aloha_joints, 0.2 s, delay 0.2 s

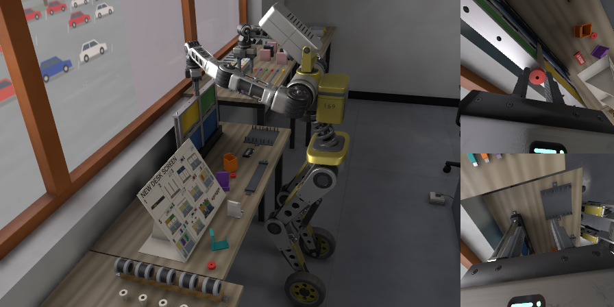R joints 117 60 -97 100 -74 103 -49, 420 -300 349, 0 0 -100, -100 -1 0, 52. L joints 105 -2 -92 39 -78 100 75, 561 18 338, 0 0 -100, -55 84 0, 28. Torso joints 380. Base. Camera -246 1697 1055, 31 -81 -50, -94 -34 -4
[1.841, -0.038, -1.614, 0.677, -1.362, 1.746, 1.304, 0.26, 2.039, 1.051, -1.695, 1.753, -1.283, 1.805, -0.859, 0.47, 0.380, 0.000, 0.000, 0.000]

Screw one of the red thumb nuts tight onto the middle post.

[1.829, -0.035, -1.579, 0.681, -1.394, 1.758, 0.348, 0.18, 2.039, 1.051, -1.695, 1.754, -1.283, 1.805, -0.859, 0.47, 0.380, 0.000, 0.000, 0.000]
